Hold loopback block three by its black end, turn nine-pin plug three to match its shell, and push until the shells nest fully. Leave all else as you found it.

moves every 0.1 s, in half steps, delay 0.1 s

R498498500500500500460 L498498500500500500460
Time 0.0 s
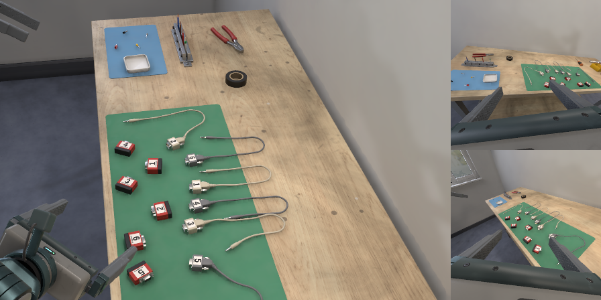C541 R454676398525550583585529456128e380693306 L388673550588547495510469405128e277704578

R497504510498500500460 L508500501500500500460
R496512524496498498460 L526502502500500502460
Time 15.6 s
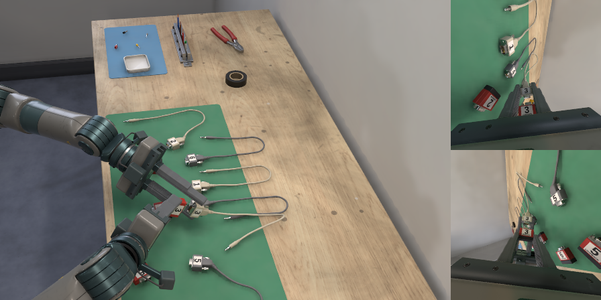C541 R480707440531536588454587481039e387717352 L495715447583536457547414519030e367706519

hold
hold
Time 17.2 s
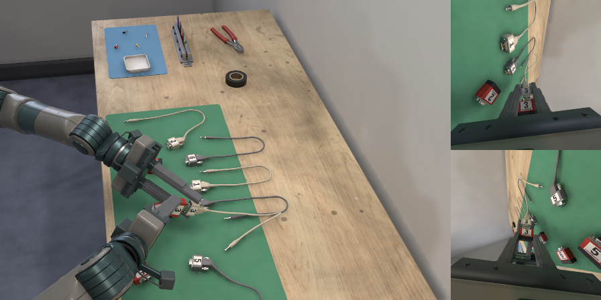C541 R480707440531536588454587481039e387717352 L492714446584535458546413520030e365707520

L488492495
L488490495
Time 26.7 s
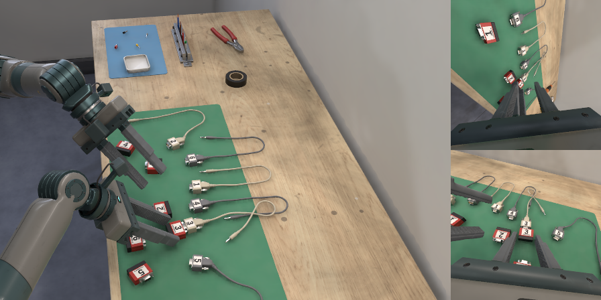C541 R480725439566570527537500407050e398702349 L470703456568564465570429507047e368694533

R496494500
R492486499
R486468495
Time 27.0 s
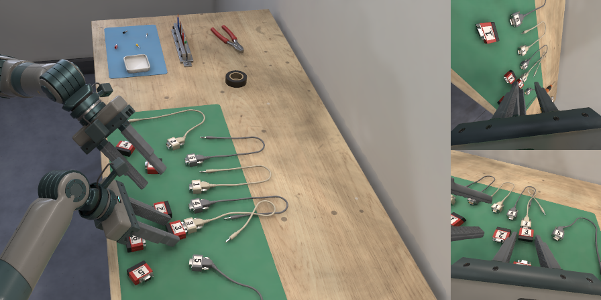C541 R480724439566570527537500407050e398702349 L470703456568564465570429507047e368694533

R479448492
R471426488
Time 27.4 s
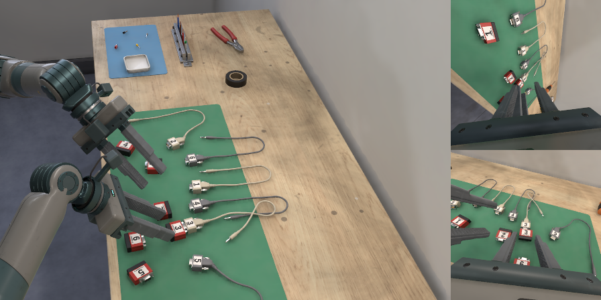C541 R477716438566570527537500407050e400698347 L470703456568564465570429507047e368694533

R469426490
R479450494
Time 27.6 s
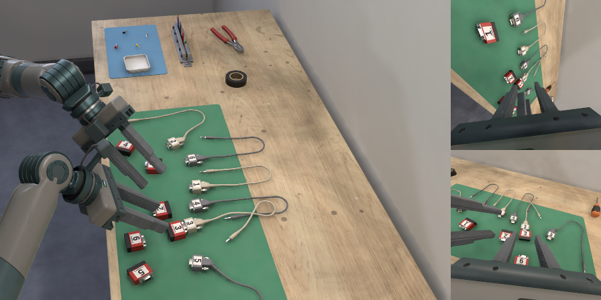C541 R474708436567570527537500407050e401696346 L470703456568564465570429507047e368694533

hold
R494488498
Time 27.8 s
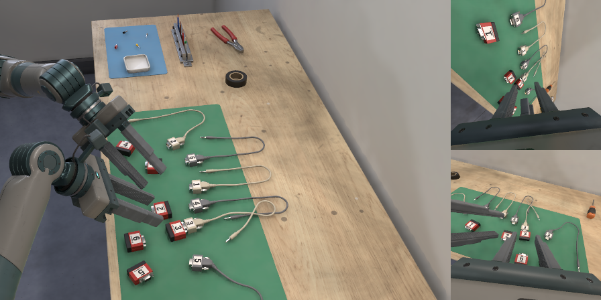C541 R472705436566570527537500407050e402694346 L470703456568564465570429507047e368694533

hold
hold
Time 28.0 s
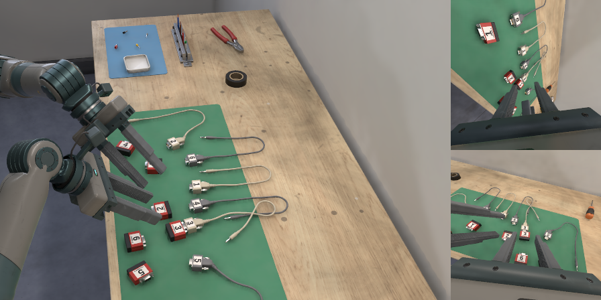C541 R472704436566570527537500407050e402694346 L470703456568564465570429507047e368694533

hold
hold
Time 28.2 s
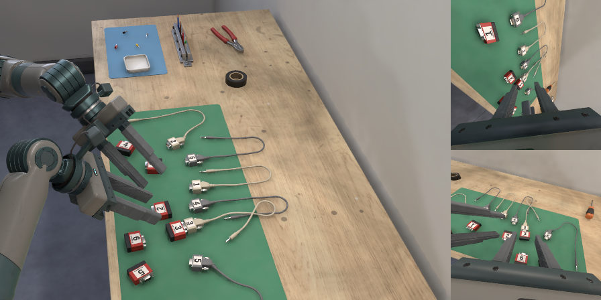C541 R472704436566570527537500407050e402694346 L470703456568564465570429507047e368694533

hold
hold
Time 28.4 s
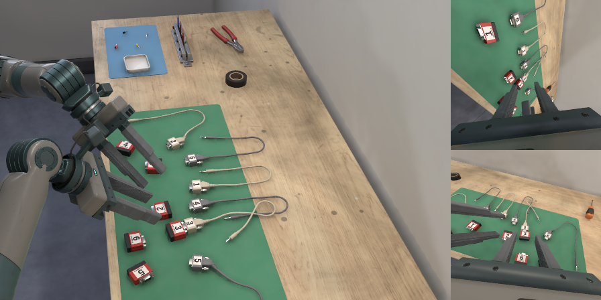C541 R472704436566570527537500407050e402694346 L470703456568564465570429507047e368694533

hold
hold
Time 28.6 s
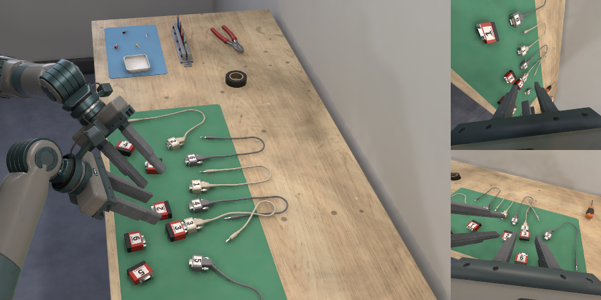C541 R472704436566570527537500407050e402694346 L470703456568564465570429507047e368694533

hold
hold
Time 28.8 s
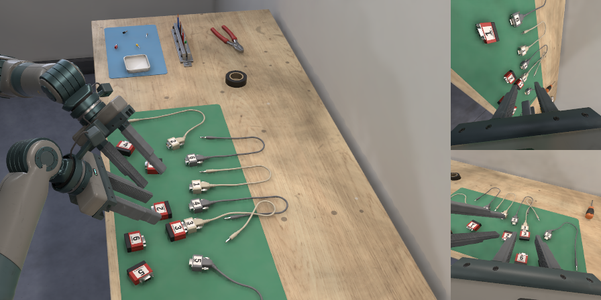C541 R472704436566570527537500407050e402694346 L470703456568564465570429507047e368694533

done
